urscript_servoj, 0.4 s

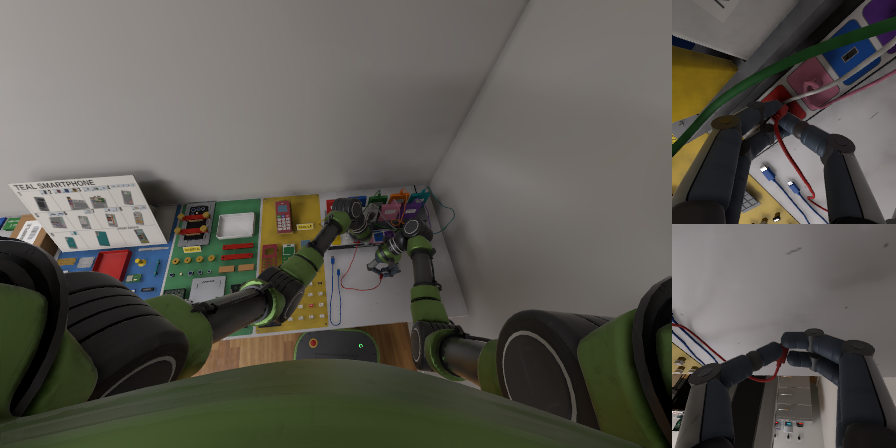R joints 3 1 81 44 -104 90, 374 -156 43, -33 7 -94, 10 -99 -11, 1, tips 0 -10 130, 12 6 129, -12 10 130. L joints -29 18 64 33 -81 71, 516 -65 53, 23 1 -97, -61 -78 -16, 0, tips 0 3 141, 12 -11 147, -12 3 141. Torso joints 816. Base. Head 3 62. Camera 93 2 953, 47 2 -88, 5 -100 0
servoj([0.0531, 0.0145, 1.4062, 0.7657, -1.8204, 1.5669]) # right
rq_move(253) # right
set_thumb([0.000, -0.010, 0.130]) # right
set_index([0.012, 0.006, 0.129]) # right
set_middle([-0.012, 0.010, 0.130]) # right
servoj([-0.4981, 0.3216, 1.1129, 0.5692, -1.4117, 1.2417]) # left
rq_move(255) # left
set_thumb([0.000, 0.003, 0.141]) # left
set_index([0.012, -0.011, 0.147]) # left
set_middle([-0.012, 0.003, 0.141]) # left
set_torso([0.816])
set_base([0.000, 0.000, 0.0000])
set_head([0.0486, 1.0798])

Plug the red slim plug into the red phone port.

servoj([0.0528, 0.0171, 1.4059, 0.7664, -1.8231, 1.5699]) # right
rq_move(255) # right
set_thumb([0.000, -0.006, 0.127]) # right
set_middle([-0.012, 0.005, 0.128]) # right
servoj([-0.4950, 0.3260, 1.0943, 0.5697, -1.4096, 1.2393]) # left
set_thumb([0.000, -0.025, 0.121]) # left
set_index([0.012, 0.023, 0.128]) # left
set_middle([-0.012, 0.019, 0.130]) # left
set_torso([0.815])
set_base([0.000, 0.000, 0.0002])
set_head([0.0476, 1.0794])
